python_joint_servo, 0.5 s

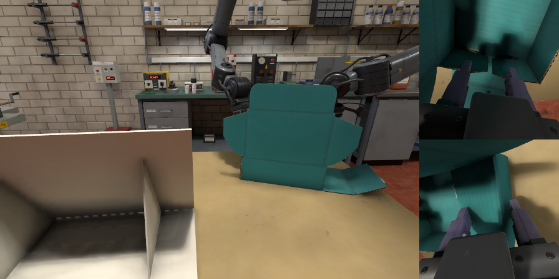R joints -26 25 -23 105 -29 -47 54, 230 -136 75, 18 31 -94, 12 -95 -29, 60. L joints -6 23 -48 101 -45 -76 12, 205 77 85, 1 0 -100, -99 -13 -1, 53. Torso joints 731. Base. Camera 892 -5 364, -86 -36 -36, -39 92 -1
right.servo_j([-0.458, 0.442, -0.401, 1.834, -0.511, -0.827, 0.944])
right.gripper.move(0.060)
left.servo_j([-0.106, 0.397, -0.836, 1.767, -0.781, -1.322, 0.216])
left.gripper.move(0.053)
torso.move(0.731)
base.move(0.000, 0.000, 0.000)

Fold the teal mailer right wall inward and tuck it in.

right.servo_j([-0.381, 0.469, -0.869, 1.721, 0.475, -0.754, 0.437])
right.gripper.move(0.044)
left.servo_j([-0.100, 0.402, -0.848, 1.754, -0.769, -1.310, 0.216])
